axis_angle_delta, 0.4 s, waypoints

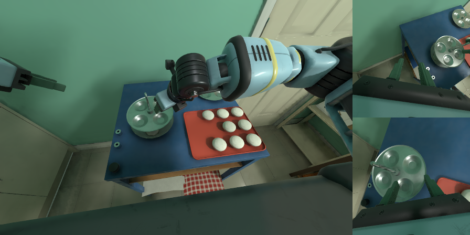R 514 -9 922, 42 31 -85, 50 -86 -7, 66. L 548 319 1027, 48 -36 -80, -60 -80 0, 40. Base. Camera 205 -9 1251, 60 -8 -79, -13 -99 0

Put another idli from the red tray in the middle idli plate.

right position: 0.8 -7.6 -0.8; rotation: -0.03 0.45 -0.89 28.2
left position: 0.0 0.0 0.2; rotation: -0.06 -1.00 -0.01 0.2
base: 0.0 0.0 0.0
